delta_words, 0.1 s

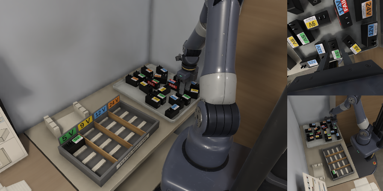R 223 625 854, 0 100 0, 71 0 70, 39. Base. Camera 705, 2 62 79, 100 -3 0

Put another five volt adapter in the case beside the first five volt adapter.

R down 10 B500500500
